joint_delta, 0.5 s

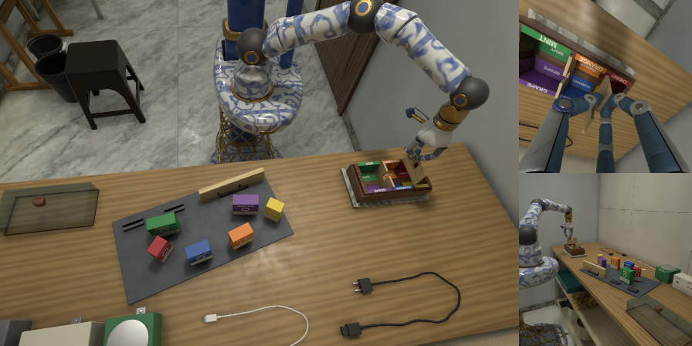R joints 106 -57 126 61 47 77 -62, 447 469 925, 3 7 -100, 1 100 7, 2, tips 0 -14 146, 7 4 146, -5 4 147. Torso joints 483. Base. Camera 842 -129 1610, -49 12 -87, 14 99 6

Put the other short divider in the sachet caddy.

R499494502505504491497498t500508496i490494493m511493493 B500500500
